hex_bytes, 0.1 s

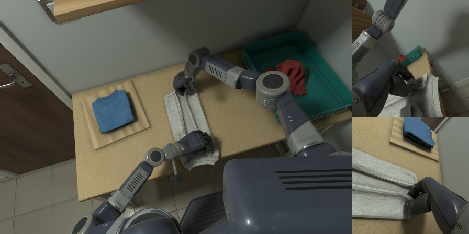R -26 857 572, 24 97 -2, -97 24 9, 5, tips 15 37 124, 21 57 125, 4 57 125, -13 57 122, -27 59 109. L 53 848 299, 52 82 24, -75 57 -34, 6, tips 15 -36 125, 21 -57 126, 5 -57 125, -13 -58 121, -27 -60 109. Base. Camera 1687, -8 88 46, 100 9 0

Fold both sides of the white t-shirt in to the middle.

8008047FE800800800DF18008008007FE81C80080180E7FF80081280080080F8008058027F7800800800DF88008008007FF7F28007FE7ED8018007F28008007F1800800800800
